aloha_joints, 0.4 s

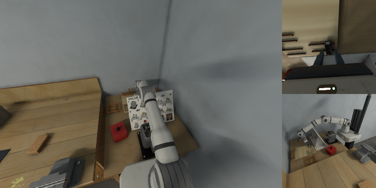R joints 1 72 47 -1 83 -3, 711 -14 45, -37 -1 -93, 4 -100 -1, 34. Torso joints 523. Base. Camera 7 132 785, 75 -16 -64, -21 -98 0
[0.016, 1.259, 0.821, -0.014, 1.441, -0.059, 0.31, 0.523, 0.000, 0.000, 0.000]

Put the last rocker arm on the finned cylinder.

[0.016, 1.270, 0.820, -0.014, 1.431, -0.058, 0.31, 0.523, 0.000, 0.000, 0.000]
